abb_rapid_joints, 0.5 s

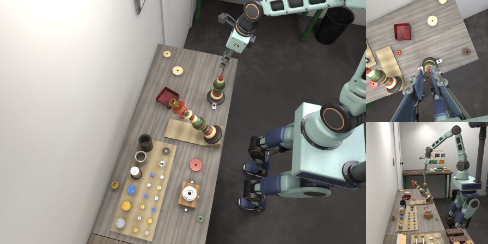R joints 49 10 21 120 2 40 -22, 423 -197 280, 21 -2 -98, -13 -99 0, 21. Torso joints 402. Base. Camera 443 466 1077, 9 -42 -91, -97 -23 1
MoveAbsJ [48.7,9.8,20.7,119.6,1.6,40.0,-22.0], vmax, fine, tool0;
g_MoveTo 20.5;
Set_torso [402.2];
Set_base [0.0,0.0,0.0];

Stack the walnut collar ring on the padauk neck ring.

MoveAbsJ [48.0,12.2,20.3,121.3,0.4,36.0,-21.2], vmax, fine, tool0;
g_MoveTo 9.7;
Set_base [0.0,-0.1,0.0];
